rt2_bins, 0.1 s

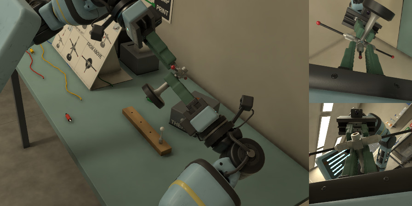R 596 -97 394, -43 79 44, 51 62 -60, 12. L 596 -69 426, 43 -76 -49, 30 63 -72, 21. Base. Camera 326 -667 779, 31 75 -58, 94 -33 8

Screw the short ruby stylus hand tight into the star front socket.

0 128 128 128 128 128 128 255 128 128 128 110 164 149 206 128 128 128
